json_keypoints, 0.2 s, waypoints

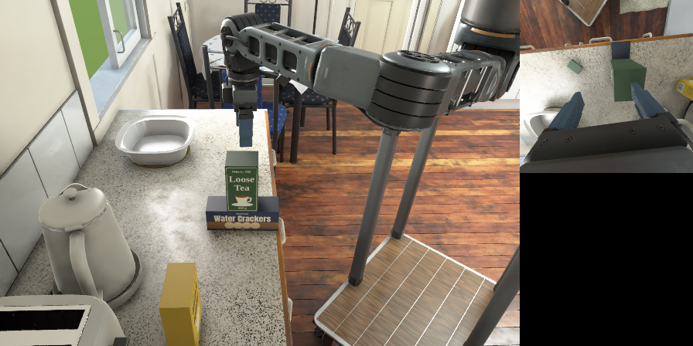R 682 -361 245, 0 0 -100, 64 77 0, 86. Camera 1232 198 694, -60 -55 -59, -68 73 1
{"arm": {"points": [681.6, -360.6, 365.1, 647.8, -401.6, 245.2, 715.2, -320.3, 244.9]}}

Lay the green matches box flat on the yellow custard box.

{"arm": {"points": [615.5, -418.6, 322.3, 599.0, -456.2, 202.3, 632.1, -380.5, 202.4]}}
